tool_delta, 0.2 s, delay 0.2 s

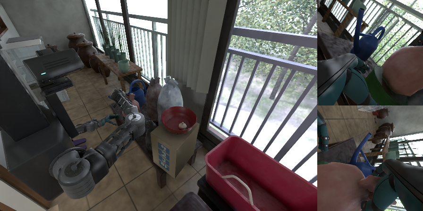R -278 695 989, 54 73 42, -62 0 79, 41, tips 15 18 124, 21 78 126, 4 70 126, -12 69 122. L -407 873 937, 96 27 3, 4 -2 -100, 96, tips 15 12 123, 21 -106 124, 4 -106 125, -13 -107 122. Base. Camera 1002, -2 61 79, 100 4 0

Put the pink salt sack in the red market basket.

R500500500500500500477t502523495i500486497m500493497r500499500 L500500500t500500500i500500500m500500500
